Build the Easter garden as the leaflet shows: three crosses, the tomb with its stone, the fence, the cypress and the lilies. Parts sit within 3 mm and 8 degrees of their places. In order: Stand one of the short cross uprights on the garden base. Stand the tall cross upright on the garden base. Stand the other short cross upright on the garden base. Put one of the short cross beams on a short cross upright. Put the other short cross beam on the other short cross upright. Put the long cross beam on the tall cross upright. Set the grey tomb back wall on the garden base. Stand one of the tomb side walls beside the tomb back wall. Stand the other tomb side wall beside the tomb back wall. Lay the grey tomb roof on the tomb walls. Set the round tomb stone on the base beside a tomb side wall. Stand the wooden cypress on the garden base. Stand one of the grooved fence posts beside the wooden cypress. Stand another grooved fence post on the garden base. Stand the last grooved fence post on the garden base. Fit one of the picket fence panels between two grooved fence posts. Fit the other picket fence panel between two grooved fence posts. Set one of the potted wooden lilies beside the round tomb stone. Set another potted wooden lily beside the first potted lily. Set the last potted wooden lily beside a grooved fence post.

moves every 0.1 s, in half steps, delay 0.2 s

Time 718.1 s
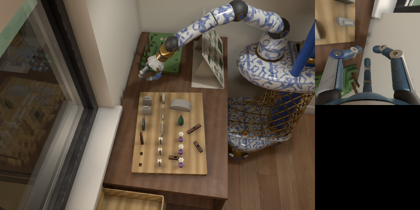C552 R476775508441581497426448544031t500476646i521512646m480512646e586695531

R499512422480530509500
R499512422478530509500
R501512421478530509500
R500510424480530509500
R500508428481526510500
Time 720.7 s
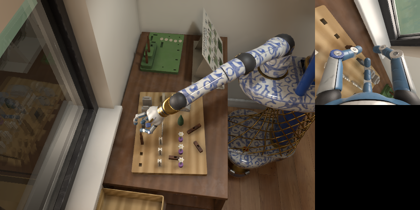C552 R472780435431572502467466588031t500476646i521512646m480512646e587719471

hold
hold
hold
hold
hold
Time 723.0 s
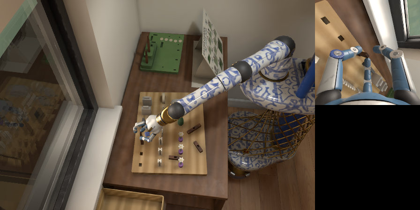C552 R471794433432573502467466588031t500476646i521512646m480512646e584727468

R500530500
R502514499
R500504500
hold
hold
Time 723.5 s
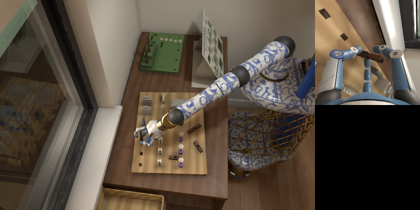C552 R471803433431573502467466588031t500476646i521512646m480512646e583734468

Rt500508500i493496500m507496500
hold
hold
hold
Rt500503500m504498499
Rt500504500m505496499
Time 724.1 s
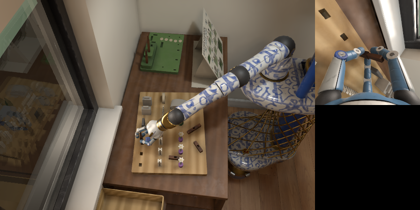C552 R471803433431573502467466588018t500483647i514508647m485509647e583734468

Rt500505500m506495499
Rt500506499i499500500m507494498
Rt500506497m507494496
Rt500506496i498499500m507493495
hold
hold
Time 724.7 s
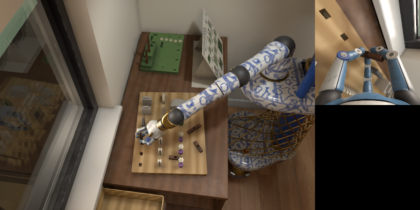C552 R471803433432573502467466588016t500485648i514508647m486509648e583734468

R500488500
R500474500501500502500
R501464502
R502464506
R509472522t500500499i501500500m500499499
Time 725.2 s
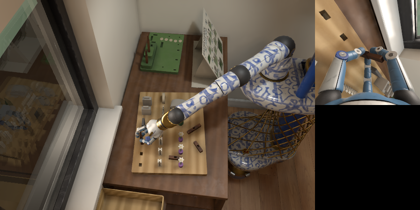C552 R471801433431573502467466588015t500484647i513508647m487508647e583732468

R519480544i501500500m500498499
R531482567500502500500t500501500m500497499
R539482588t500502500m501496498
R544482599499504498500t500504500m502495498
R543484601t500505499m503495498
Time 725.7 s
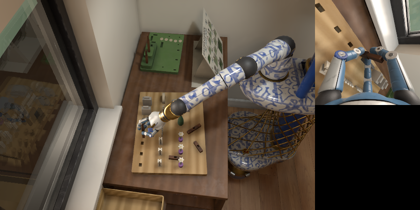C552 R474794441431572502467466588017t500483647i513507647m486509647e588717467

R541484602
R539484603502504499500
R538484604
R534484605501504497500
R530482607
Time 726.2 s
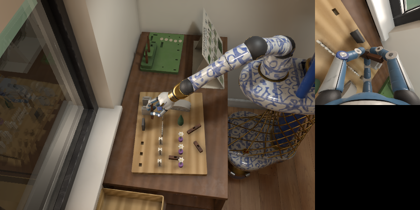C552 R485789468431572503469466589016t500484648i513507647m485508647e594696474

R530482607499504498500
R526482606
R523484605
R518484608500504500500
R516482608
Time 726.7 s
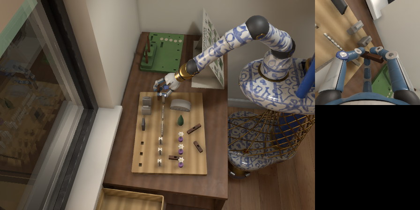C552 R494785496431572505471467590016t500484648i513507647m485508647e595683490

R512482610
R508484610499502498500
R503484610499504498500e503488588
R499482609e505492589
R494482609500502500500e507496599
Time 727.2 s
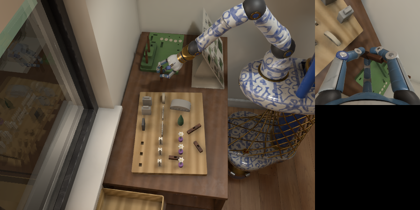C552 R497781525431572506473467590016t500484648i513507647m485508647e595676513

R491482611500502500500
R487484608
R485484608498502501500
R483484609498504501500
R479484609
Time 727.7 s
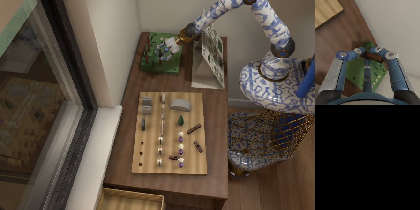C552 R495776553432573508475466591016t500484648i513507647m485508647e597676539

R476484606
R474484607498502501500
R475492604e513562586
R474506598501502502500e503570573
R475534589501502502500e492576558
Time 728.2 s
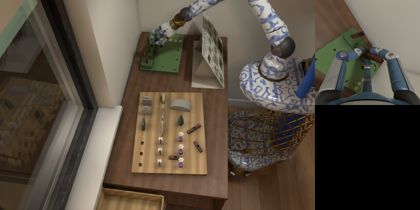C552 R489772582432573509477467592016t500484648i513507647m485508647e602686566

R476558577
R479568568499502503500
R482566555
R488552533
R494536511
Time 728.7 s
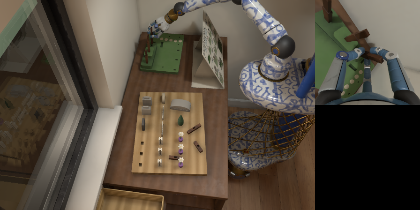C552 R482782605432573510479468592016t500484648i513507647m485508647e599707582

R497518499
hold
hold
R500500500
R500500500
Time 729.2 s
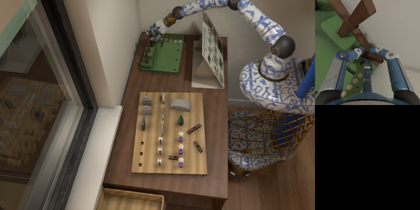C552 R481790609432572510479468592016t500484648i513507647m485508647e597715584

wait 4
R499500503499496498500
R501502506498492496500
R500504511498490494500
R500504511498490496500
R501502508497492497500
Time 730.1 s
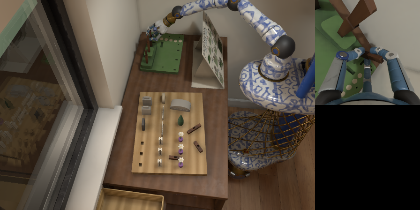C552 R480790610432573508476468592016t500484648i513507647m485508647e597717585

R502504506497494499500
R501506502
R498508501
R498510501
R500514500t500500499m502500500
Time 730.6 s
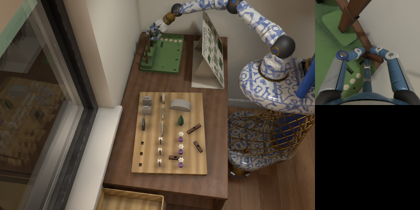C552 R481792612434575502470471591016t500484648i513507647m485508647e597723587

R500512500t500500498m504499500
R500512500t500501497m505498499
R500512500t500502497m505496498
R500512500t500503498m504495497
R500510500t500504500i499500499m503494497
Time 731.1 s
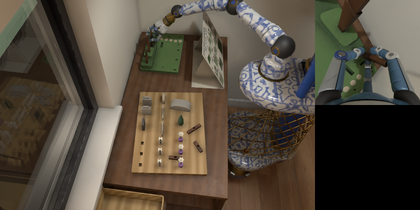C552 R481795612434575503470471591016t500483646i514508647m487509647e597725587

R500510500
hold
hold
R498500501502500499500t500499501i501500501m497502502
Rt500498501m497504502
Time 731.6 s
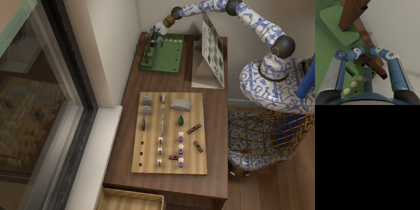C552 R481797612434575502470471591012t500485646i513507646m489506645e597726587

hold
hold
Rm499500500
Rt500491500i506504499m492504500
Ri508505500
